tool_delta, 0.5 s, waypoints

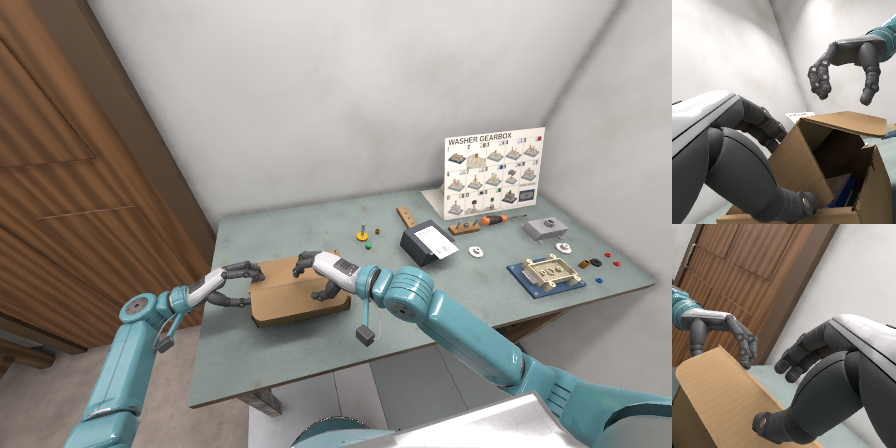R -62 449 263, -57 81 13, -60 -52 61, 45, tips 15 17 124, 21 77 126, 4 77 125. L -202 514 286, 82 55 15, -40 75 -53, 54, tips 15 -13 124, 21 -83 126, 5 -82 125. Base. Head -12 45. Camera 627, 0 71 70, 100 0 0

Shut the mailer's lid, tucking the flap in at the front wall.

R480506550502490506501t500500500i500500500m500500500 L500501501500500500501t500504500i499504500m500501500 B500500500 E499500
